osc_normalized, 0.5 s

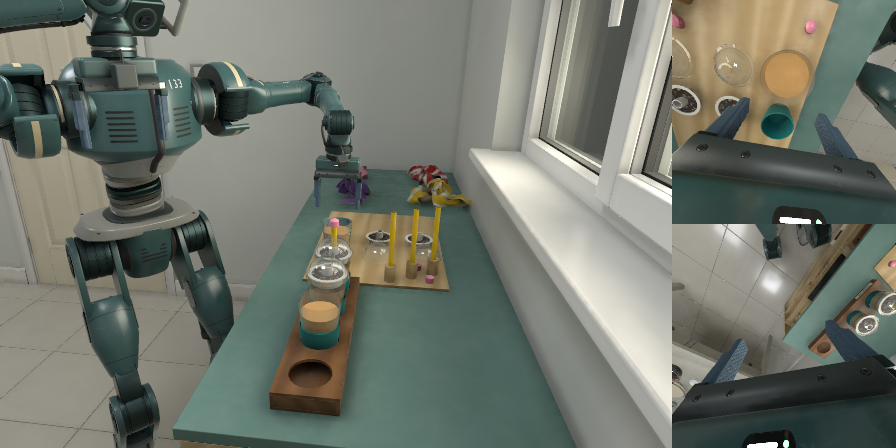R 350 -121 392, 0 0 -100, 0 100 0, 110. L 275 401 151, 0 0 -100, -74 -67 1, 92. Base. Camera 1137 -350 530, -71 61 -36, 65 76 1

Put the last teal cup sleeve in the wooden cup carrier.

[0.000, 0.000, 0.000, 0.000, 0.000, 0.000, -1.00, -0.310, 0.306, -0.223, 0.000, 0.000, 0.000, -0.67, 0.000, 0.000, 0.000]
